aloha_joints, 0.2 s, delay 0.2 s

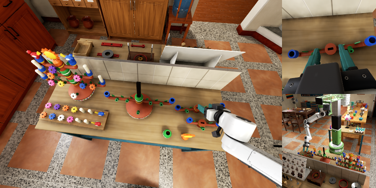R joints 65 67 -136 100 3 -28 74, 840 -34 109, 59 25 -76, 39 -92 0, 50. Torso joints 599. Base. Head 20 63. Camera 501 217 720, 43 16 -89, 35 -94 0
[1.132, 1.171, -2.369, 1.741, 0.050, -0.497, 1.287, 0.53, 0.599, 0.000, 0.000, 0.000, 0.352, 1.100]

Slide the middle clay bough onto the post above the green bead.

[1.089, 1.072, -2.344, 1.584, 0.033, -0.437, 1.258, 0.53, 0.599, 0.000, 0.000, 0.000, 0.353, 1.099]
